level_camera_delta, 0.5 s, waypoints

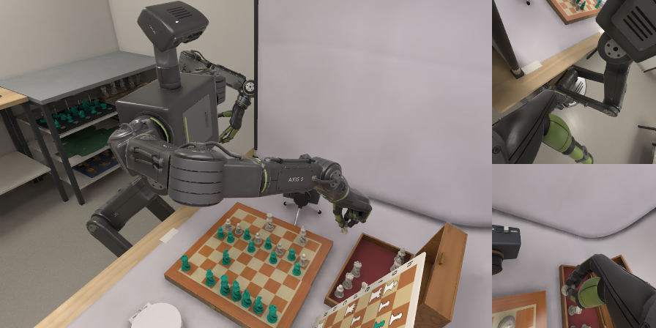R 254 582 607, 1 100 0, 92 -1 38, 3, tips 15 38 124, 24 54 125, 6 58 125, -10 41 59, -21 41 53. L -134 598 1207, -87 48 10, -24 -60 76, 96, tips 15 12 123, 21 -106 124, 4 -106 125, -13 -107 122, -28 -104 102. Base. Camera 1453, -1 55 84, 100 1 0

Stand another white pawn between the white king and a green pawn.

R430490500501540501497t501506498i499497499m500495498r500500500l500500500 L500500500500500500500 B501500500
